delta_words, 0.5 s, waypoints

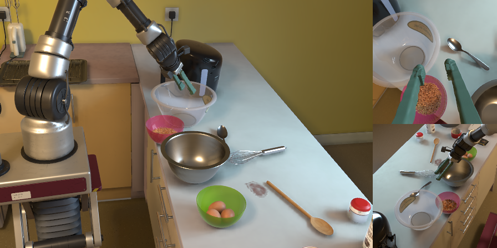R 41 692 1465, 38 79 49, 79 0 -61, 36. Camera 940, 3 50 86, 100 -6 0

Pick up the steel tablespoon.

R right 149 down 124 near 32 tipnear 4 ccw 35 tipleft 2
